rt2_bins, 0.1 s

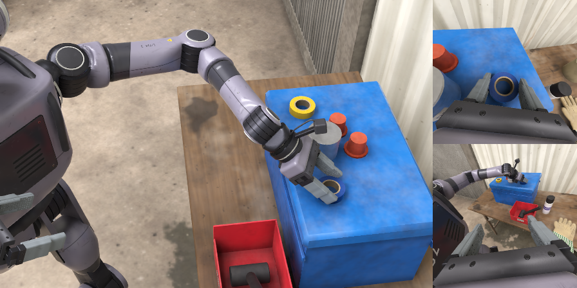R 315 -44 1178, 17 87 -46, 98 -20 -1, 94. L 597 459 992, 72 27 -64, 36 -93 1, 60. Camera 887 -297 1960, -42 53 -73, 79 62 -1

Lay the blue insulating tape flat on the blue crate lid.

0 128 128 128 128 128 128 0 128 128 128 128 128 128 1
